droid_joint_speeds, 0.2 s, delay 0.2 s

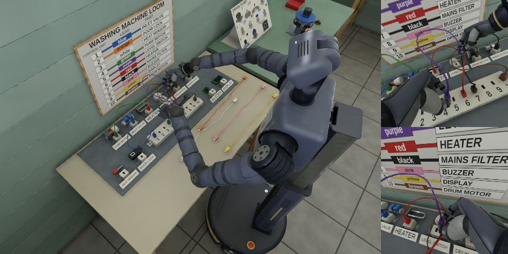R joints 55 44 -72 67 70 -23 54, 700 -249 110, 19 60 -78, 95 -31 -1, 4, tips 16 34 124, 16 61 126, 7 45 63, -11 43 56, -22 41 51. L joints 37 5 -48 79 25 -60 41, 581 -84 99, -9 -35 -93, -97 24 0, 4, tips 15 -33 124, 16 -61 125, 7 -45 63, -10 -43 56, -22 -42 51. Torso joints 784. Base. Camera 164 679 1194, 22 -54 -81, -91 -41 3

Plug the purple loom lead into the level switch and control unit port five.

[-0.03, -0.02, -0.01, -0.02, -0.09, 0.08, 0.08, 1.00, -0.007, 0.005, -0.005, 0.000, 0.000, 0.000, 0.000, 0.000, 0.000, 0.000, 0.000, 0.000, 0.000, 0.000, 0.000, 0.01, -0.01, 0.00, -0.04, 0.00, 0.02, -0.01, 1.00, -0.005, 0.038, 0.015, -0.007, -0.034, 0.016, 0.000, 0.000, 0.000, 0.000, 0.000, 0.000, 0.000, 0.000, 0.000, 0.003, 0.000, 0.000, 0.00]
